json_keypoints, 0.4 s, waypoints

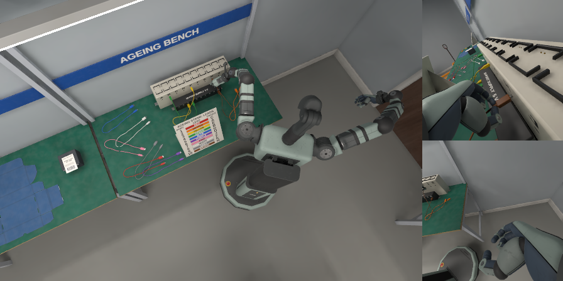R 446 -433 1146, -53 60 -60, 82 18 -54, 10, tips 14 23 91, 14 55 91, 6 37 62, -8 34 56. L 516 475 924, 25 26 -93, 70 -71 -1, 0, tips 13 -32 91, 16 -45 92, 6 -38 53, -9 -36 47. Base. Camera -414 323 2523, 30 4 -95, 22 -97 2
{"right": {"points": [509.0, -505.5, 1217.9, 433.2, -435.9, 1154.4, 457.9, -430.4, 1138.2], "thumb": [14.4, 23.1, 90.7], "index": [14.5, 55.1, 91.5], "middle": [5.6, 36.5, 62.1], "ring": [-8.4, 33.5, 55.6]}, "left": {"points": [485.8, 443.8, 1036.3, 522.5, 468.0, 924.2, 508.5, 482.3, 924.5], "thumb": [12.6, -31.9, 90.6], "index": [15.6, -45.4, 92.0], "middle": [5.7, -38.0, 53.0], "ring": [-8.7, -36.2, 47.0]}, "base": [0.0, 0.0, 0.000]}

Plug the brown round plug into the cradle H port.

{"right": {"points": [510.1, -504.7, 1217.9, 434.3, -435.1, 1154.4, 458.9, -429.7, 1138.1], "thumb": [14.1, 22.4, 91.1], "index": [14.4, 55.4, 91.4], "middle": [5.6, 36.3, 61.9], "ring": [-8.4, 33.5, 55.7]}, "left": {"points": [497.7, 452.7, 1038.4, 535.1, 477.1, 926.6, 521.2, 491.4, 926.9], "thumb": [16.0, -41.7, 85.6], "index": [17.7, -35.7, 86.5], "ring": [-8.7, -35.6, 47.4]}, "base": [-0.2, -0.2, 0.000]}
